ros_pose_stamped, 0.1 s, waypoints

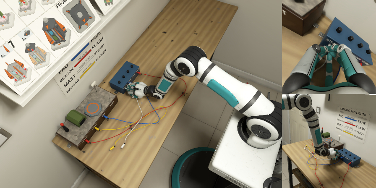R 768 -88 49, 88 4 -48, -14 -94 -32, 5, tips 0 -10 146, 10 -4 146, 6 8 145, -6 11 146, -12 -7 146. Base. Camera 265 502 1190, 31 -44 -84, -85 -52 -4
pose: {position: {x: 0.7680, y: -0.0881, z: 0.0491}, orientation: {x: -0.847, y: 0.143, z: -0.500, w: 0.107}}
gripper: {position: 0.0055}
thumb: {thumb_x: 0.0000, thumb_y: -0.0102, thumb_z: 0.1459}
index: {index_x: 0.0102, index_y: -0.0035, index_z: 0.1456}
middle: {middle_x: 0.0057, middle_y: 0.0077, middle_z: 0.1454}
ring: {ring_x: -0.0062, ring_y: 0.0109, ring_z: 0.1460}
little: {little_x: -0.0121, little_y: -0.0066, little_z: 0.1461}
base: {forward: 0.0000, left: 0.0000, turn_left: 0.000}

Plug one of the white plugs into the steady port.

pose: {position: {x: 0.7746, y: -0.0880, z: 0.0511}, orientation: {x: -0.847, y: 0.143, z: -0.502, w: 0.104}}
gripper: {position: 0.0000}
thumb: {thumb_x: 0.0000, thumb_y: -0.0066, thumb_z: 0.1441}
index: {index_x: 0.0041, index_y: -0.0012, index_z: 0.1421}
middle: {middle_x: 0.0022, middle_y: 0.0030, middle_z: 0.1422}
ring: {ring_x: -0.0022, ring_y: 0.0030, ring_z: 0.1421}
little: {little_x: -0.0049, little_y: -0.0013, little_z: 0.1427}
base: {forward: 0.0005, left: 0.0000, turn_left: -0.001}
